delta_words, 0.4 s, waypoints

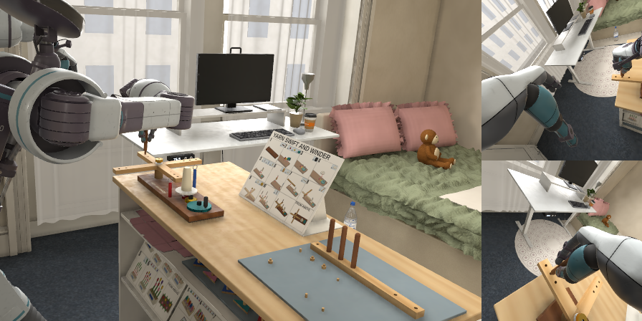R -380 591 2178, 1 100 1, 40 -1 91, 4, tips 22 46 153, 34 70 154, 8 72 155. L -687 373 2094, 0 100 0, -19 0 -98, 119, tips 21 14 152, 30 -130 154, 6 -130 154. Base. Camera 755, 2 29 96, 100 -7 0

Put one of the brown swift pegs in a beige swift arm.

R right 1 down 9 close 4t500510497i499495498m500493497 L right 0 B500500500
